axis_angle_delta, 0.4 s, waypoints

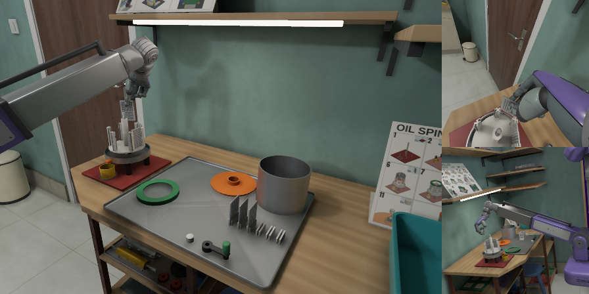R 766 94 246, -29 24 -92, 72 69 -5, 0, tips 15 39 122, 21 53 120, 4 53 121, -9 31 78, -18 32 70. Base. Camera 193 -738 484, 75 53 -39, 59 -81 3

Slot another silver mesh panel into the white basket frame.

position: 0.0 0.0 -0.8; rotation: -0.04 0.77 0.64 1.3; thumb: 0.2 0.9 -0.3; index: 0.0 -0.5 -0.2; middle: 0.0 -0.3 -0.2; ring: 0.0 0.0 0.0; little: 0.0 0.0 0.0
base: 0.0 0.0 0.0
